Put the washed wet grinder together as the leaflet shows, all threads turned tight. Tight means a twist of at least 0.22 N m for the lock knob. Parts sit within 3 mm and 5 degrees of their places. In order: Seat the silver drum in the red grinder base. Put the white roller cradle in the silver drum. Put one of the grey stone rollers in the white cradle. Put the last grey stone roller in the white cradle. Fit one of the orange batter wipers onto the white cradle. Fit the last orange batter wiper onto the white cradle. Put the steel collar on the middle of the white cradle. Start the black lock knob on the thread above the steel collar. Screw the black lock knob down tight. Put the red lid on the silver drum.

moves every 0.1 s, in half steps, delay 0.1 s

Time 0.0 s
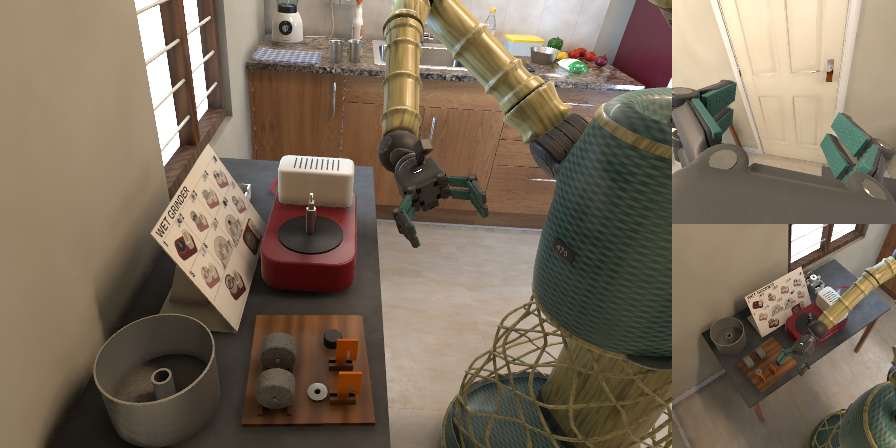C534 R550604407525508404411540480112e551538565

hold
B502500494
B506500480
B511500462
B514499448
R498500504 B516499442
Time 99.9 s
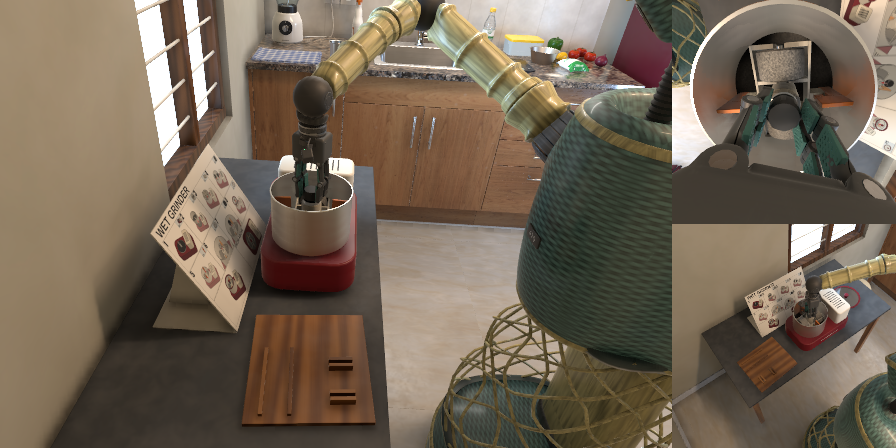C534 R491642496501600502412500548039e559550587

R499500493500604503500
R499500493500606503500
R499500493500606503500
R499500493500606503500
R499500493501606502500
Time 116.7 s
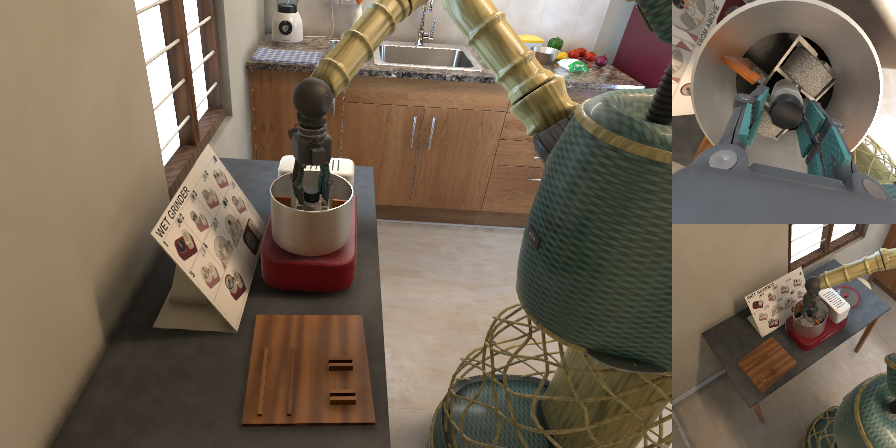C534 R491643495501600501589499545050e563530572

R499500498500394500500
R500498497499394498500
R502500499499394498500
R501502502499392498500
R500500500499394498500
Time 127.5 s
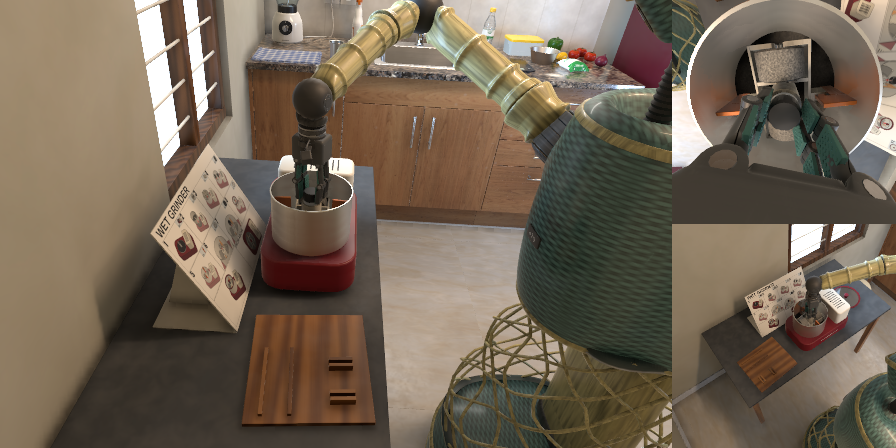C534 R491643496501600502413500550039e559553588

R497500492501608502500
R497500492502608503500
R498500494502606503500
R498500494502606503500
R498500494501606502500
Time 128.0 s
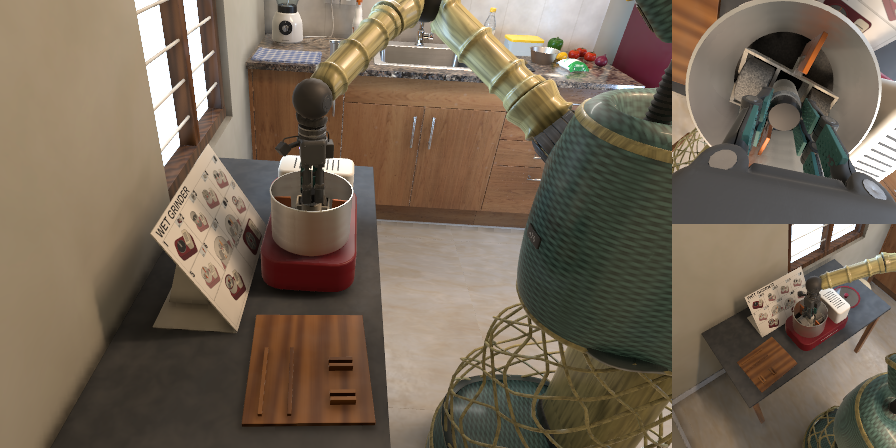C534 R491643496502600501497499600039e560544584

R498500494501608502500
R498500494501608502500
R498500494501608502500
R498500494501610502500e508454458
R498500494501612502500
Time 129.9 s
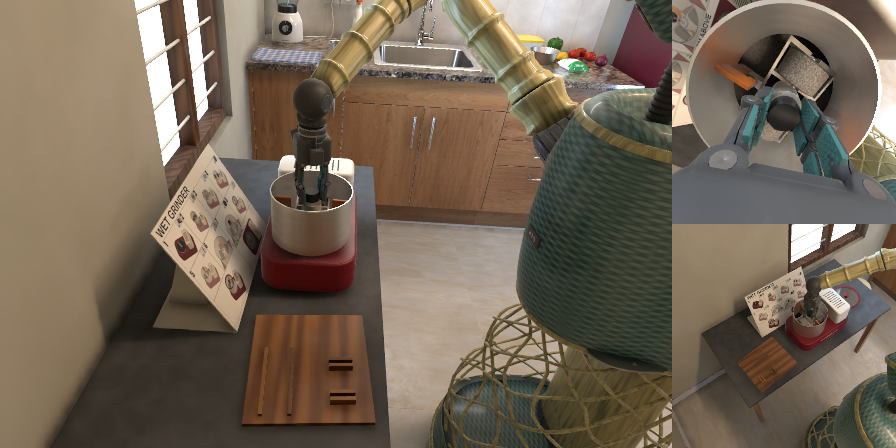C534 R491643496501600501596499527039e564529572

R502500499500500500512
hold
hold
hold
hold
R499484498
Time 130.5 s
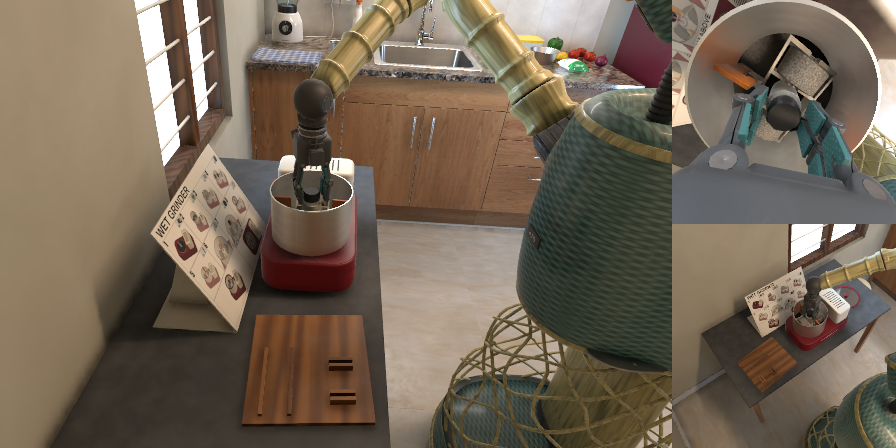C534 R491643496501600501596499527051e564529572

R499460498
R495444519501496504500
R491440553503494510500
R485452585504490522500
R483472608506486533503
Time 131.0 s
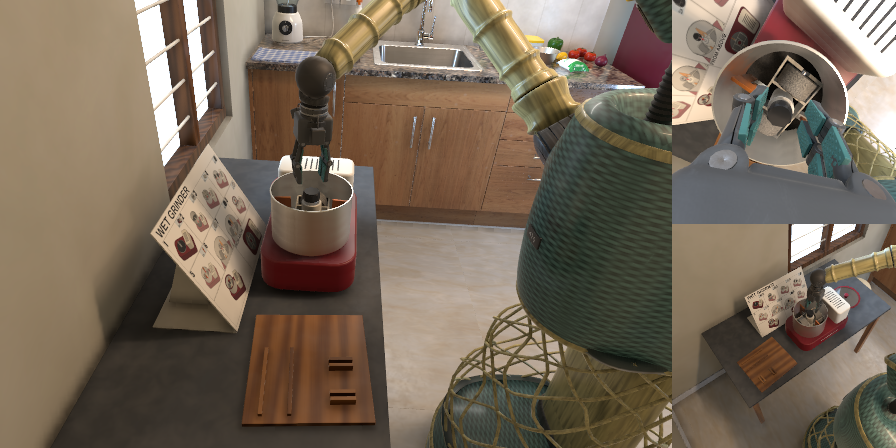C534 R489631504495600502595504530051e571526577

R483490615506484536500
R480500617507484532500
R479508616512482521500
R482512616515482509500
R482514616515480503500
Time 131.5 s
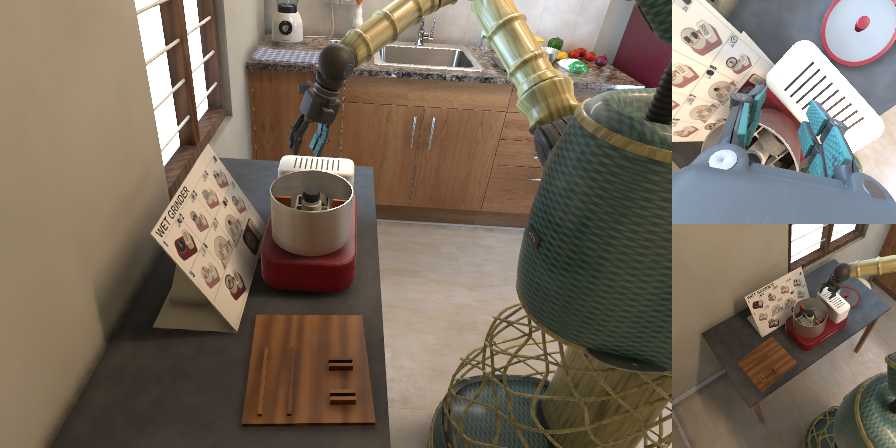C534 R485630532469595505586525545054e592532598

R482518616514480499500e531548549
R483522618516480498503e526548543
R483530615516478498500
R483540612516478498500
R483550608516478498500
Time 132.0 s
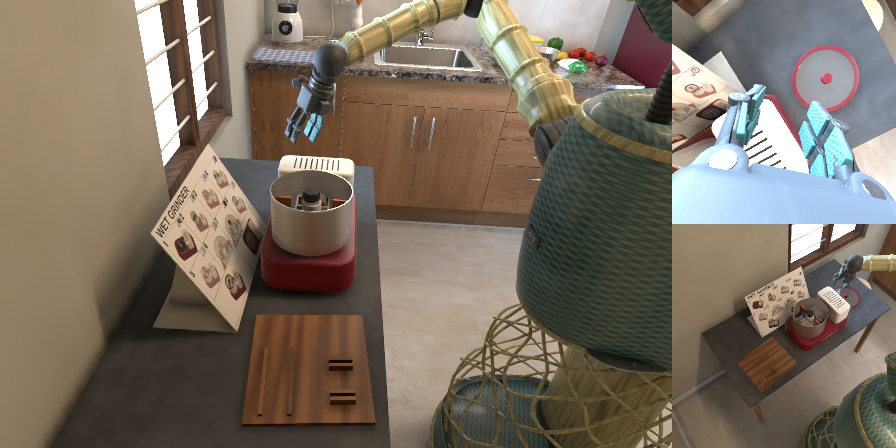C534 R480636567468594512574517565057e601545611

R484562599515478496500
R487576591513480495500
R489588577513480495500
R491600563513482495500
R493602546509484495500
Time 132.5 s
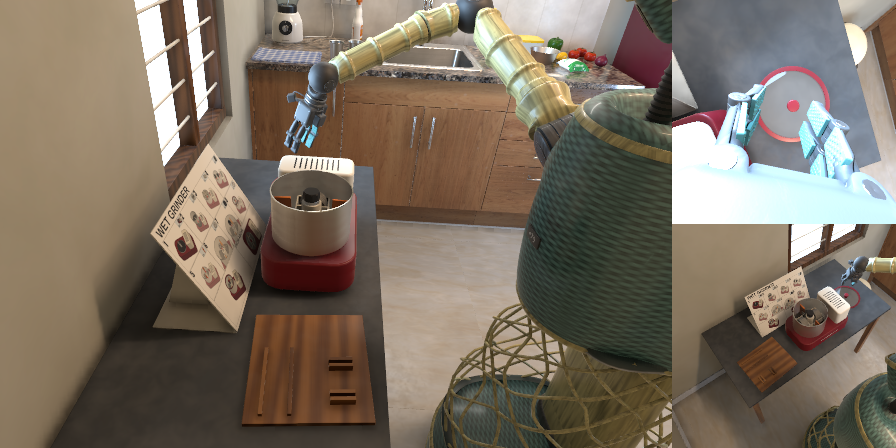C534 R476656592470594517560505580057e601557617

R498604530508486497500
R500590516506490501500
R499568506504492502500
R500542500
R502524499
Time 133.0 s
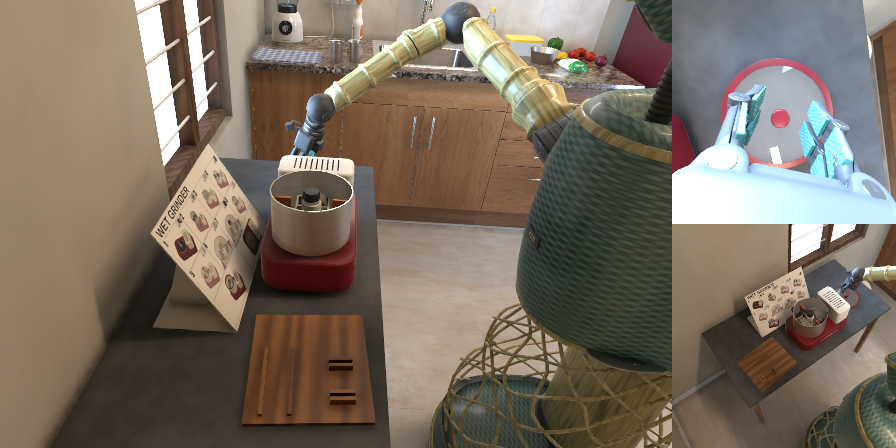C534 R476679599470594518551500586057e594565618

R502510499
R502504499
hold
hold
R500502497
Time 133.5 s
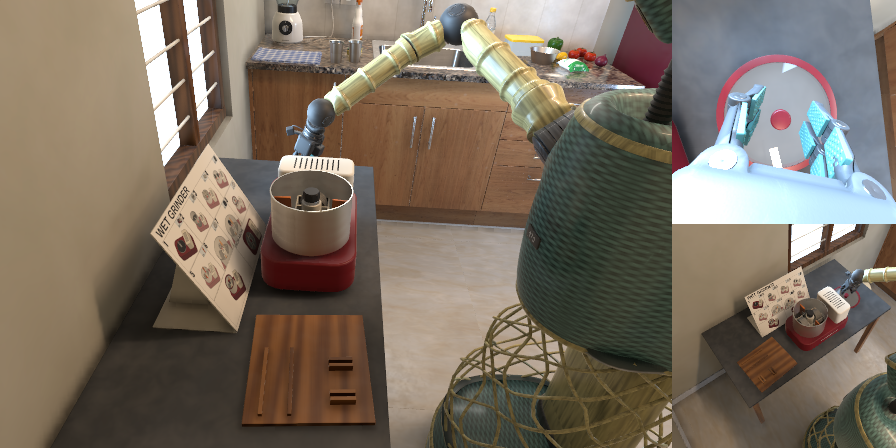C534 R476682598470593518551500586057e592566617

R500514500
R498526501
R498530501
R500528500
R502522499
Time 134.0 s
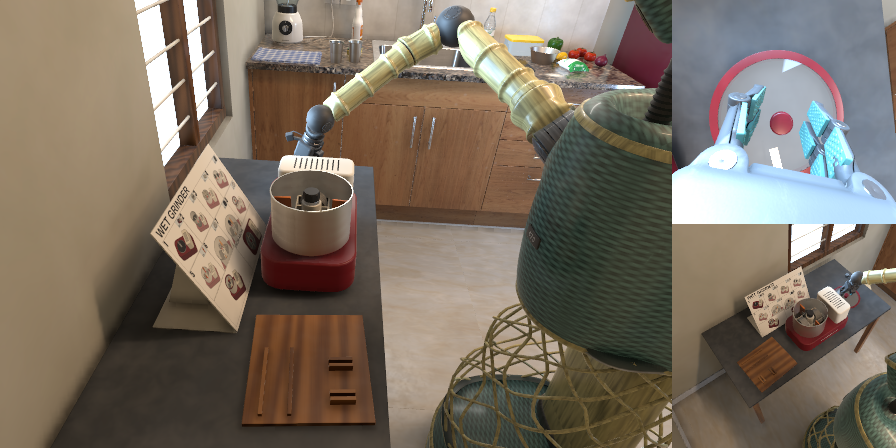C534 R475687599470594518551500586057e590568617

R502518499
hold
hold
R500498497500500500460
R500500497500500500460
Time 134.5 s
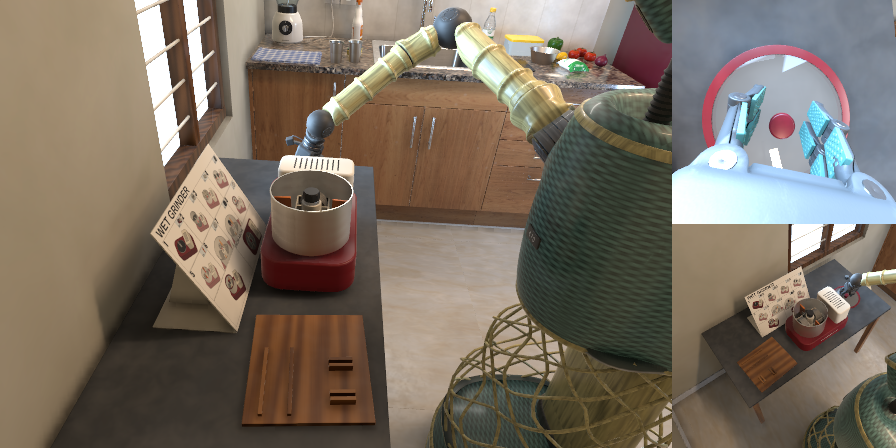C534 R475691599470593518551500586057e588569617

R502500499500500500460
R502498499500500500461
hold
hold
R500498500
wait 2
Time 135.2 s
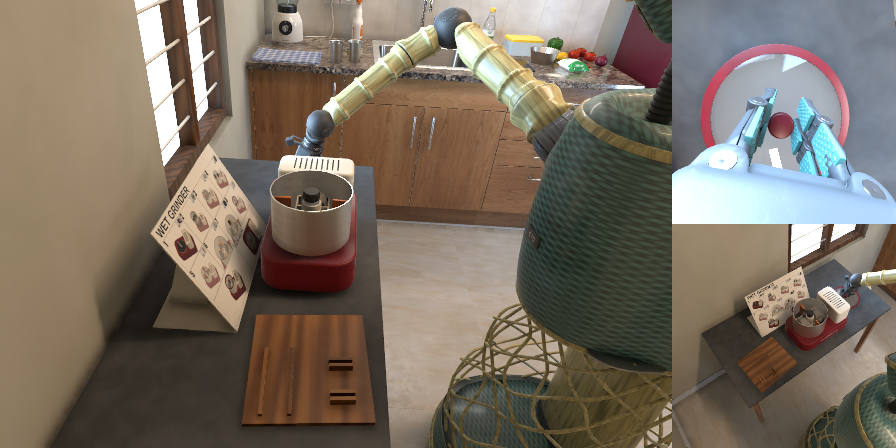C534 R475691599470593518551500586030e588569616

hold
R500482497
R500460497
R500428497
R501404494500498500500
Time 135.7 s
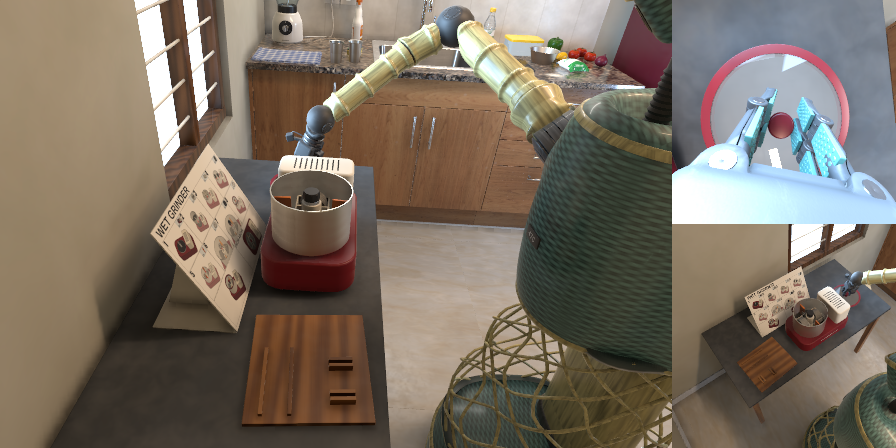C534 R475685599470594518551500586030e590568617

R501390489500494500500
R502384486500492500500
R501384479500492500500
R502384470500490500500
R503388462502488499500
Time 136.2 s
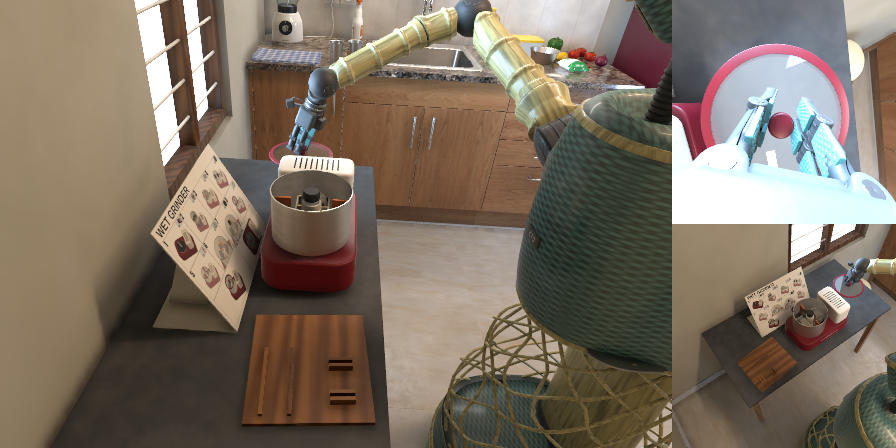C534 R476655595468593516546501589030e601560618

R507392454502486499500
R508398443500484500500
R509404430500484500500
R510416419500484500500
R510428406500484500500
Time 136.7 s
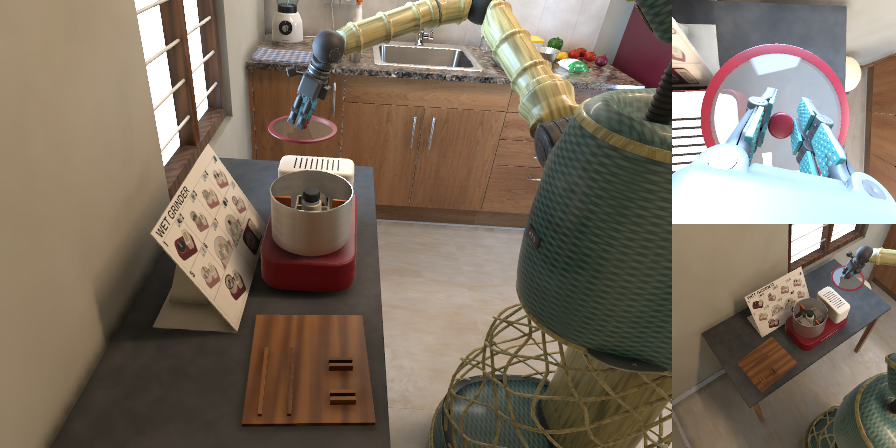C534 R478628580466593512533500594030e607551616

R514446398500484500500
R515460392500484500500
R515474386500484500500
R516488384499484498500
R517496382499484498500
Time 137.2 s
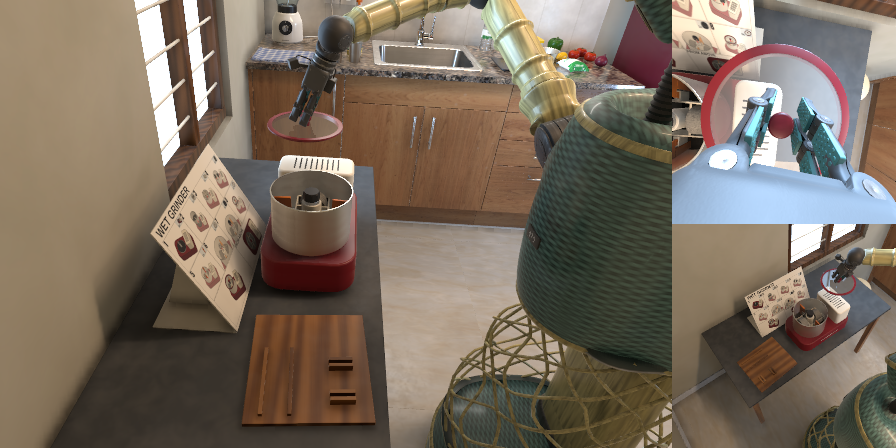C534 R481617551465593508519499598030e604539608

R517500385498484501500
R517504382498484501500
R516508384499486498500
R516510384499486498500
R516514384498488501500
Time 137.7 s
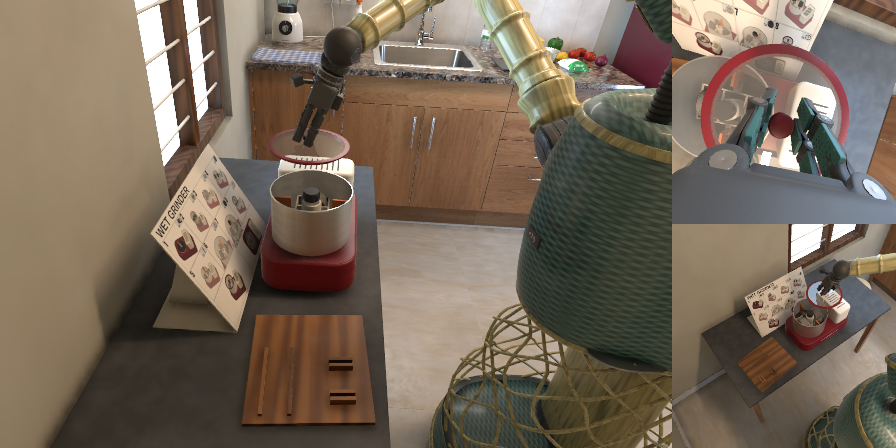C534 R485618519464593503505499600030e593529595

R516520394498490501500
R514526410497492500500
R508532438497494500500
R504534466500496500500
R502524486
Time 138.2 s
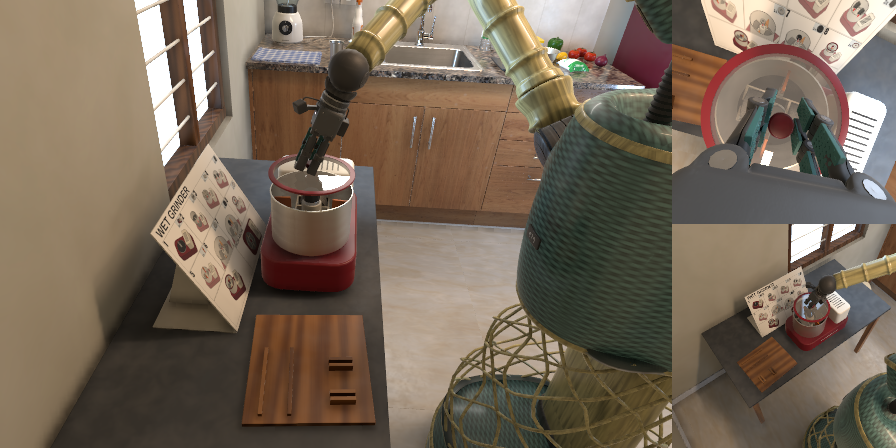C534 R488625496464593500497499600030e581522581

R502512496
R502504499
R500502500
hold
hold
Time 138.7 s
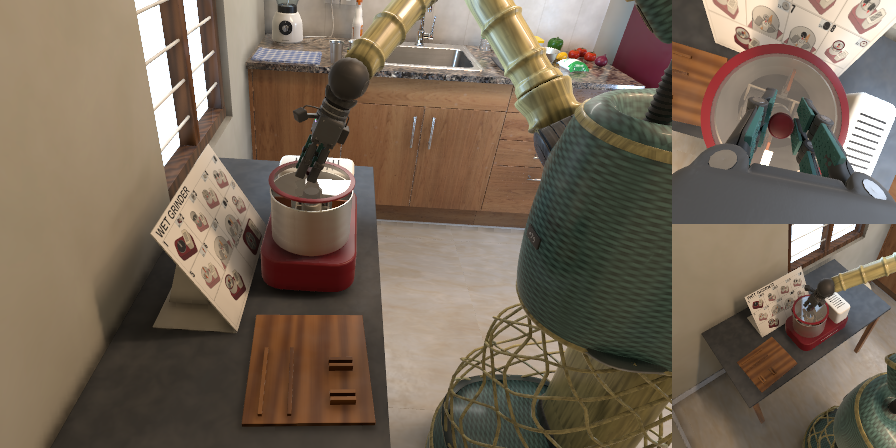C534 R488628496464593499497499600030e579522579

hold
R502500499
R500504500
R500508500
R500510500
R500510500
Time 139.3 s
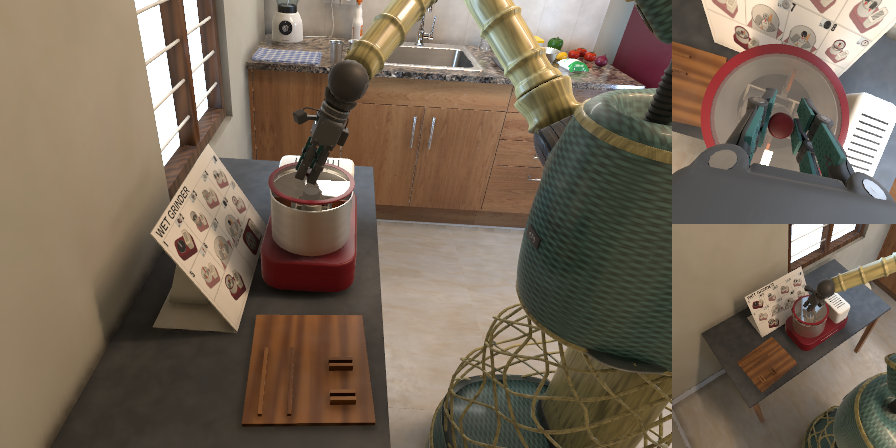C534 R488629496464593499497499600030e578523579

R502510499
R502510499
R500510500
R500510500
R500512500499500498500
